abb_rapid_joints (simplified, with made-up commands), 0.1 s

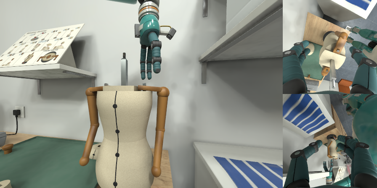R joints 145 136 -95 129 -46 100 66, 210 -350 1196, 24 45 -86, -87 50 2, 39, tips 0 -29 145, 12 27 147, -12 27 147. L joints 118 41 -80 74 -65 96 -101, 481 40 1172, 2 -3 -100, -95 -32 0, 107, tips 0 62 146, 12 -62 147, -12 -62 147. Torso joints 487. Base. Head 10 2. Camera 197 16 1115, 98 18 -3, 18 -98 0
T_ROB_R: MoveAbsJ [144.6,136.5,-94.8,129.5,-45.6,99.7,66.4], v10, fine, tool0;
T_ROB_R: g_MoveTo 39.1;
T_ROB_R: Set_thumb [0.0,-28.8,145.3];
T_ROB_R: Set_index [11.5,27.5,146.8];
T_ROB_R: Set_middle [-11.5,27.4,146.9];
T_ROB_L: MoveAbsJ [118.4,40.9,-79.8,74.2,-65.2,96.3,-101.4], v10, fine, tool0;
T_ROB_L: g_MoveTo 106.9;
T_ROB_L: Set_thumb [0.0,62.2,146.1];
T_ROB_L: Set_index [11.5,-61.8,147.0];
T_ROB_L: Set_middle [-11.5,-61.8,146.8];
Set_torso [487.2];
Set_base [0.0,0.0,0.0];
Set_head [10.2,1.8];

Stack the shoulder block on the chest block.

T_ROB_R: g_MoveTo 39.4;
T_ROB_R: Set_thumb [0.0,-28.7,145.3];
T_ROB_R: Set_index [11.5,27.7,146.8];
T_ROB_R: Set_middle [-11.5,27.8,147.0];
T_ROB_L: MoveAbsJ [119.2,40.2,-84.1,67.3,-64.9,96.2,-92.1], v300, fine, tool0;
T_ROB_L: g_MoveTo 107.7;
T_ROB_L: Set_thumb [0.0,62.2,145.9];
T_ROB_L: Set_index [11.5,-62.4,146.9];
T_ROB_L: Set_middle [-11.5,-62.4,146.6];
Set_base [0.0,0.2,0.0];
Set_head [10.0,1.8];
